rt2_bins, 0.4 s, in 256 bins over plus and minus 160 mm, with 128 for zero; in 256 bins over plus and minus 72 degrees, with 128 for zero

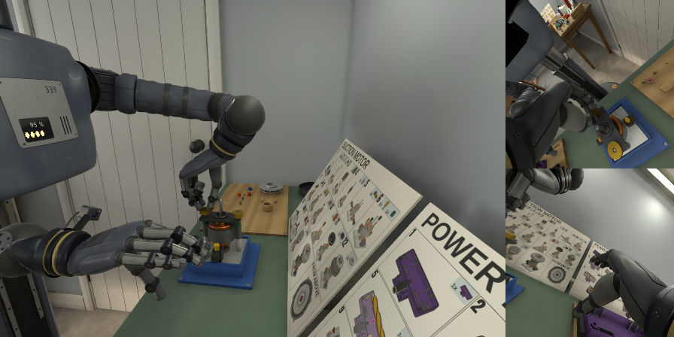R 414 -126 126, 76 11 -64, 65 -3 76, 96, tips 15 -12 123, 21 106 124, 4 106 125, -13 107 122, -28 104 102. L 390 78 143, 0 1 -100, 99 -16 0, 9, tips 13 -34 125, 24 -59 125, 6 -58 126, -10 -40 66, -22 -39 60. Base. Camera 561 -421 372, -12 95 -28, 99 12 -1

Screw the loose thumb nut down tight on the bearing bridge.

0 128 128 128 128 128 128 0 128 128 128 128 128 128 128 128 128 128 128 128 128 128 128 127 128 129 128 127 209 220 130 127 128 128 128 128 128 127 128 128 128 128 128 128 128 128 128 128
